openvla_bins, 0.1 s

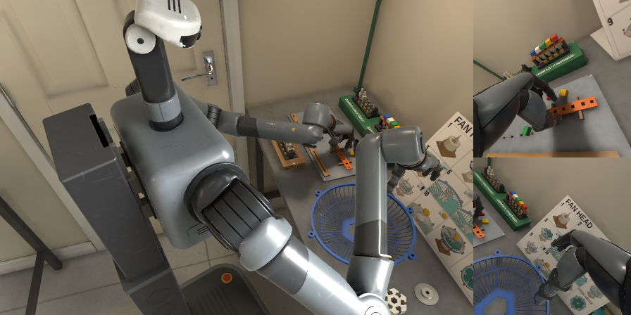R 438 55 885, 7 69 72, 86 -41 31, 96, tips 17 -13 122, 29 106 123, 6 107 125, -18 107 121. L 362 -35 1198, 13 68 73, -84 46 -28, 15, tips 17 -25 123, 25 -68 125, 6 -44 74, -13 -40 66. Base. Camera 897, -7 -69 -72

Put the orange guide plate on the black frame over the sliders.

128 128 128 128 128 128 255 128 128 128 128 128 128 128 128 128 128 128 128 128 128 128 128 128 128 41 128 128 128 128 128 128 128 128 128 128 128 128 128 128 128
